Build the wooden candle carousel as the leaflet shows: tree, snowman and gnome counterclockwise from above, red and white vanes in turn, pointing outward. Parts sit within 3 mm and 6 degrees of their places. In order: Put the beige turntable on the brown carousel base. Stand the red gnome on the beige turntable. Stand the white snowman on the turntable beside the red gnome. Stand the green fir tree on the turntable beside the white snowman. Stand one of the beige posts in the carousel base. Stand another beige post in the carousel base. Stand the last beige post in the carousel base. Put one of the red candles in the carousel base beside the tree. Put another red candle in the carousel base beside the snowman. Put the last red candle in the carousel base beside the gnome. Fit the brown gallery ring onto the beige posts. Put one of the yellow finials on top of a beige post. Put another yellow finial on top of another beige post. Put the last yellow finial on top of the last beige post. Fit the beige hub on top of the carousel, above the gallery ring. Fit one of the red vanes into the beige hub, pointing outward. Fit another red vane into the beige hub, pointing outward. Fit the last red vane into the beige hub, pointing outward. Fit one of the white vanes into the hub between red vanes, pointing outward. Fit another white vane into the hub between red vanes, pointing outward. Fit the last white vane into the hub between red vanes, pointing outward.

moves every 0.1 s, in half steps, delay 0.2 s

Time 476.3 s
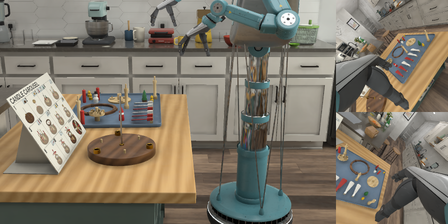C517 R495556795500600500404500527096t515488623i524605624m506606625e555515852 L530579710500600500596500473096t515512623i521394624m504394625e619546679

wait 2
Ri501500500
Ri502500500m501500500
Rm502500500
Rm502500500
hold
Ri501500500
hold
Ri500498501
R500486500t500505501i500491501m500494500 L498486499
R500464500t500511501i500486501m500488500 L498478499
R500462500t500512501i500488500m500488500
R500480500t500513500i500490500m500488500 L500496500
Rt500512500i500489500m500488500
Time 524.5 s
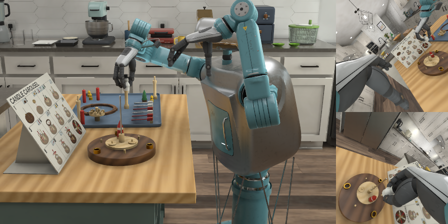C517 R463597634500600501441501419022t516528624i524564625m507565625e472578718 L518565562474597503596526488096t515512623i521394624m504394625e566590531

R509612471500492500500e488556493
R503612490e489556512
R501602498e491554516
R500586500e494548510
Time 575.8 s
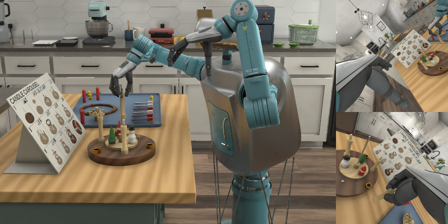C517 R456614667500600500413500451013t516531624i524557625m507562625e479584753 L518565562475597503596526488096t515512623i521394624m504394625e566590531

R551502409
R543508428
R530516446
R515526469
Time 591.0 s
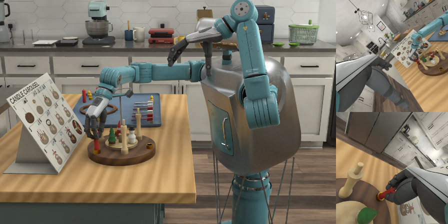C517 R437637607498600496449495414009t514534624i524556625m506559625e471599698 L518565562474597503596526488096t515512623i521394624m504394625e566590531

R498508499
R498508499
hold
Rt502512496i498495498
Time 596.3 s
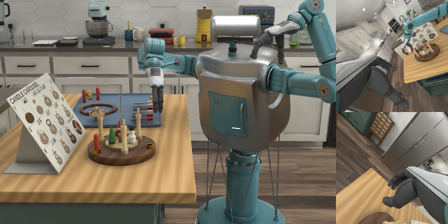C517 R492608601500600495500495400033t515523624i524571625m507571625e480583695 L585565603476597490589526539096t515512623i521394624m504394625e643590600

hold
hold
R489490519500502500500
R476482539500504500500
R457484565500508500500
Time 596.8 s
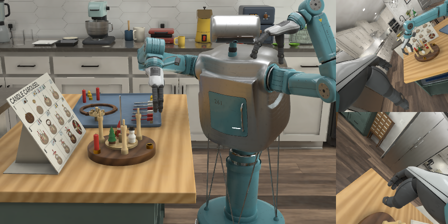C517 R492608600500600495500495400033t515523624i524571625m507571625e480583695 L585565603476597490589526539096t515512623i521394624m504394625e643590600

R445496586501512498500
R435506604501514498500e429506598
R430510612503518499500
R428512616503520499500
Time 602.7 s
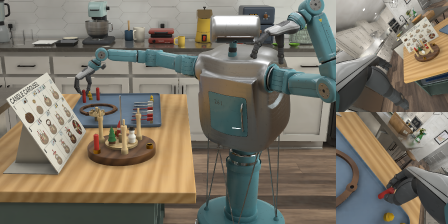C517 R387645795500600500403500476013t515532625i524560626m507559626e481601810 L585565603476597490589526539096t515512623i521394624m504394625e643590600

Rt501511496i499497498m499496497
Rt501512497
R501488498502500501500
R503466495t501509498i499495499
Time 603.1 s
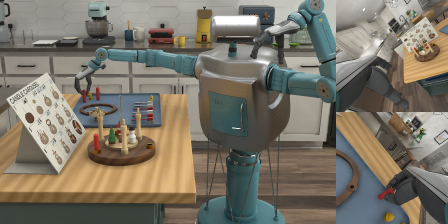C517 R387645795500600500403500476011t515532624i524558626m506558625e481601810 L585565603476597490589526539096t515512623i521394624m504394625e643590600

R511454472m500495498
R526458437
R538464407e511502509
R545468390t501510497i499495498e507504504
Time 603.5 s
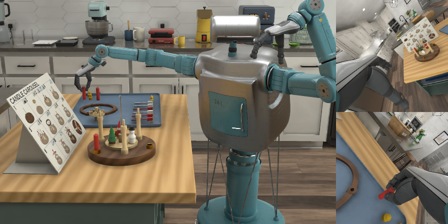C517 R388639793500600500403500476010t515533624i524559626m506558625e482601810 L585565603476597490589526539096t515512623i521394624m504394625e643590600

R548470382t501511497i498494498m500494498
R551472380t501513496i498493497
R552470378
R551472380
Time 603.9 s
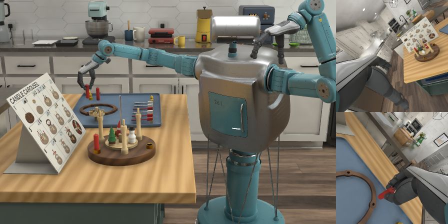C517 R398632771499600501403499476010t515533624i524558626m506558625e483601811 L585566603476597490589526539096t515512623i521394624m504394625e642590600

R550474379i499494498
R550474379
R551472380
R551472380
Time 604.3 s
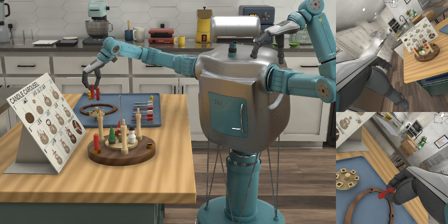C517 R411625742499600501403499476010t515533624i524558625m507558625e474599803 L585565603476597490589526539096t515512623i521394624m504394625e642590600

R551474380e441488421
R553472381e443480413
R557472383
R558474384
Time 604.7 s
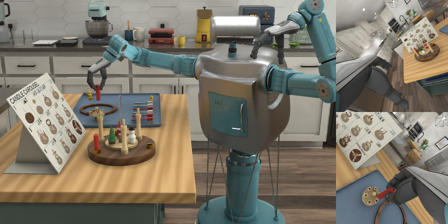C517 R422619716500600500403500476010t515533624i524558625m507558625e462596786 L585565603476597490589526539096t515512623i521394624m504394625e643590601

R560474385
R564470387498498499500
R566472386e487460387
R568474387e502436394
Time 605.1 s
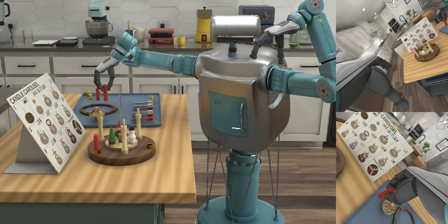C517 R433614694500600501403500476010t515533624i524558625m507558626e455593768 L585565603476597490589526539096t515512623i521394624m504394625e643590600

R570472390e517416400
R572472391e534410402
R571472393e543422398
R571472393e549444397
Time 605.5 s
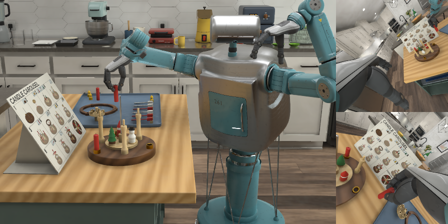C517 R450607667500600500403500475010t515533624i524558625m507558626e458576739 L585565603476597490589526539096t515512623i521394624m504394625e643590600

R572474391e561452392
R573476390e570462392
R573486390e576478393
R572500391
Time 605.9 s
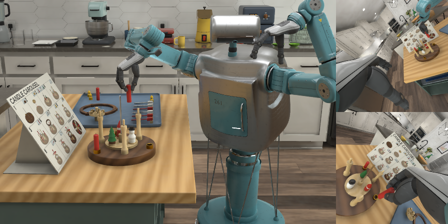C517 R464602647500600501403500475010t515533624i524558625m507558626e467567722 L585566603476597490589526539096t515512623i521394624m504394625e643590600

R565530401
R553568422
R534594452
R513602480
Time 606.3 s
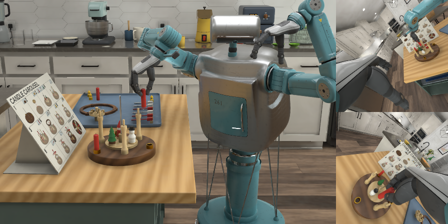C517 R481605623500600501403500475010t515533624i524558625m507558626e486568697 L585566603476597490589526539096t515512623i521394624m504394625e643590600

R501594494t500510497e487536490
R498580499t500508497i499495498m500495498
R499562502t500509497
R499546502e488532498
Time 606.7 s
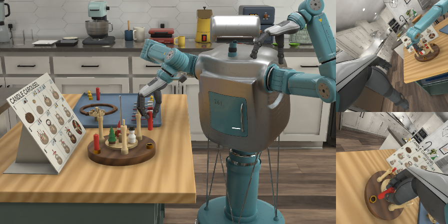C517 R484623618500600500403500475010t515533624i524558625m507558625e485575694 L585565603476597490589526539096t515512623i521394624m504394625e643590600

R500528500i499496499m499496498
hold
hold
hold
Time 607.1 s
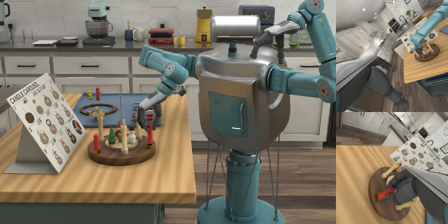C517 R484633618500600500403500475010t515533624i524558625m507558625e482581694 L585565603476597490589526539096t515512623i521394624m504394625e643590600

hold
R500502500499500502500
R498504499499500506500
R496508500
R498510499
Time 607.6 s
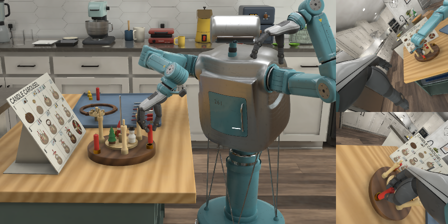C517 R484634618499600499403499475010t515533624i524559625m506558625e483581693 L585565603476597490589526539096t515512623i521394624m504394625e643590600

R498512499
R500512500
R500512500
R500510500
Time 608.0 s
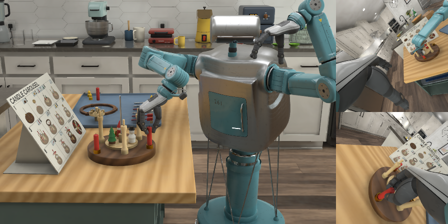C517 R483636618497600499403497475010t515533624i524559625m506558625e482582693 L585565603476597490589526539096t515512623i521394624m504394625e643590600

R500510500
R500512500
R500510500
hold
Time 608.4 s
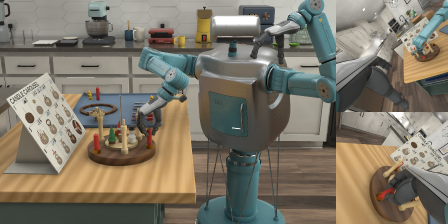C517 R484638618497600499403497475010t515533624i524559625m506558625e482584693 L585565603476597490589526539096t515512623i521394624m504394625e643590600

Ri499494498m500495498
Rt501511497
Rt501512497i498493498m500494498
R500500500
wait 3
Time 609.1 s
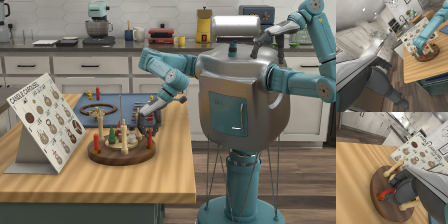C517 R484639618497600499403497475010t515533624i523558626m506558625e482584693 L585565603476597490589526539096t515512623i521394624m504394625e643590600

R500500500
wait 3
Rt501509497i499495498m500496498
Rt500503499i500499499m500499499
Rt500499500i500501500m500501500
Rt500499500i500501500m500501500
Rt500498500i500502500m500502500
Rt500498500i500502500m500503500
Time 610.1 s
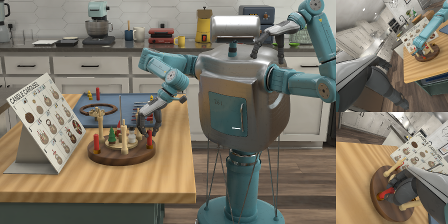C517 R484639618497600499403497475013t515531624i524560626m506559626e482584693 L585565603476597490589526539096t515512623i521394624m504394625e643590600

Rt500494500i500507500m500508500
Rt500491500i500510500m500511500
Rt500494500m500508500
hold
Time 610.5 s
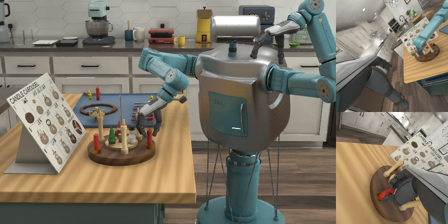C517 R484639618497600499403497475026t515526624i524566626m506567625e482584693 L585565603476597490589526539096t515512623i521394624m504394625e643590600

hold
hold
R500496500
R500476500
R500450500
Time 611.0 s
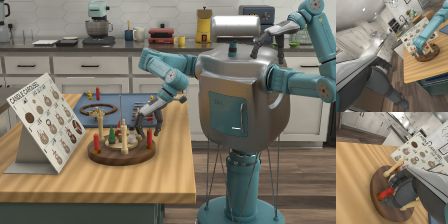C517 R484638618497600499403497475033t515523624i524571625m506571626e482584693 L585565603476597490589526539096t515512623i521394624m504394625e643590600

R500420500
R496402507
R481400530e490444534
R462412559500498500500
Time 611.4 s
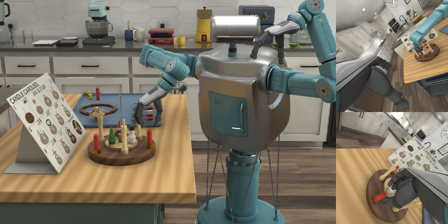C517 R483623619497600499403497475033t515523624i524571625m506571626e483577694 L585565603476597490589526539096t515512623i521394624m504394625e643590600

R443442585
R432474602500496500500
R426494608e429498611
R424506611501496498500e436506618
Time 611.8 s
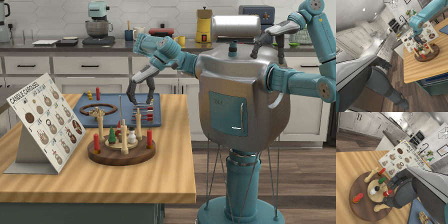C517 R472610635497600499404497473033t515523624i524571625m506571626e472570711 L585566603476597490589526539096t515512623i521394624m504394625e643590600

R424512611501496498500e445518618
R425514609503496499500e455526621
R425514609503496499500e469528618
R427514610501496498500e479532623
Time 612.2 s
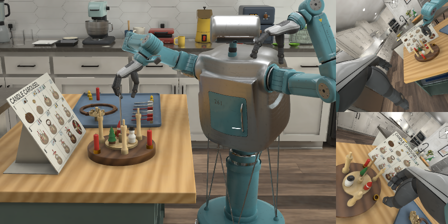C517 R456612658497600498405497470033t515523624i524571625m506571626e459573736 L585565603476597490589526539096t515512623i521394624m504394625e643590600

R429514611501496498500e490536620
R429512611502494501500
R430514612502494501500
R436514615501494498500
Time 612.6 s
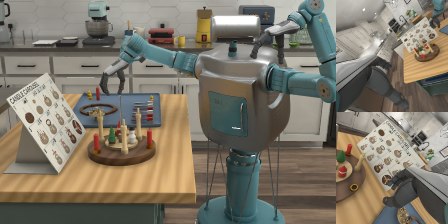C517 R440614682498600499406497466033t515523624i524571625m506571626e456581763 L585565603476597490589526539096t515512623i521394624m504394625e643590600

R441514618501496498500
R447514619501496498500
R452514622500494500500
R456514624502494501500
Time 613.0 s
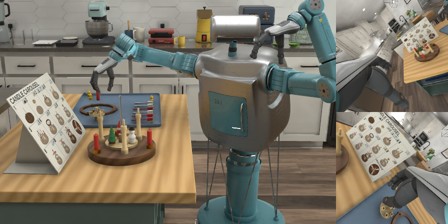C517 R427617707499600499407498463033t515523624i524571625m506571626e462592786 L585565603476597490589526539096t515512623i521394624m504394625e643590600

R462512625502496501500
R468512627501496498500e556550564
R473514629501494498500e556552552
R475514630e552550543
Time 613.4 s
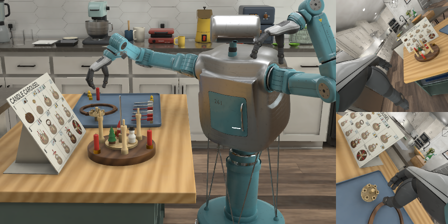C517 R419620730499600499408498460033t515523624i524571625m506571626e470600799 L585565603476597490589526539096t515512623i521394624m504394625e643590600

R478514630502496501500e550538537
R480514631503494499500e543530529
R478514630e537530521
R478514630502496501500
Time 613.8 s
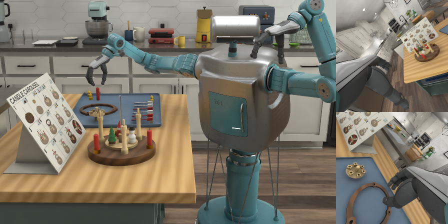C517 R413623758499600499410499456033t515523624i524571625m506571626e482610809 L585565603476597490589526539096t515512623i521394624m504394625e643590600

R479514628502496501500
R481514624503496499500
R480514613
R482516598502498501500e495498497
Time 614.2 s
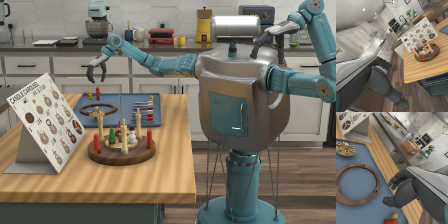C517 R408626789500600499412499453033t515523624i524571625m506571626e488614813 L585565603476597490589526539096t515512623i521394624m504394625e643590600

R487520577502498501500e491500495
R490524554
R495526529
R500528509
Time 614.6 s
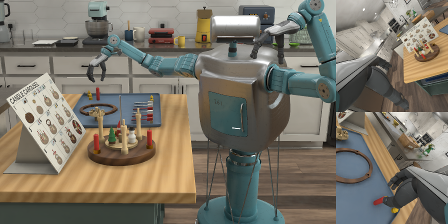C517 R405631806500600499412499452033t515523624i524571625m506571626e487614813 L585565603476597490589526539096t515512623i521394624m504394625e643590600

R500518500
hold
hold
R497514498
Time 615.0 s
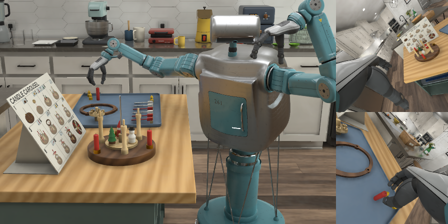C517 R405634808500600500412500452033t515523624i524571625m506571626e489615813 L585565603476597490589526539096t515512623i521394624m504394625e643590600

R493530496501498498500
R495540497
R498538499
R500532500
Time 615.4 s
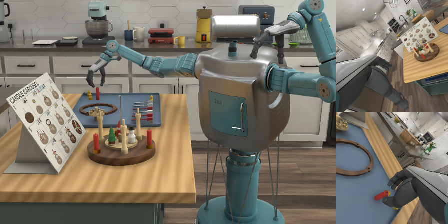C517 R404640807500600500413501451033t515523624i524571625m506571626e489616813 L585565603476597490589526539096t515512623i521394624m504394625e643590600

R500522500
R500512500
hold
hold
